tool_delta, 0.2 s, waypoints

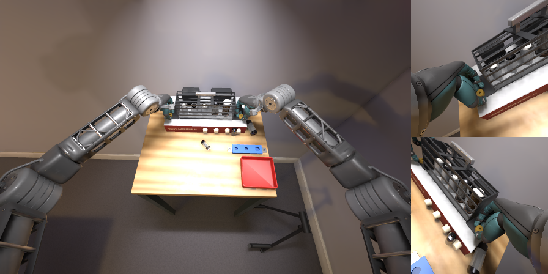R 158 574 451, -9 100 -4, -41 0 91, 11, tips 12 34 124, 24 59 125, 5 63 125, -10 43 55. L -156 572 461, 10 99 0, -2 0 -100, 22, tips 15 -28 124, 24 -65 125, 6 -66 126, -10 -40 66. Head 1 59. Camera 650, 0 86 51, 100 0 0

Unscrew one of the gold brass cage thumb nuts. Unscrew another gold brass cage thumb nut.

R501499501500500500509t501495500i500505500m500504500r500499501 L500500500500499500499t500500500i499501500m500500500r500500499 E499500
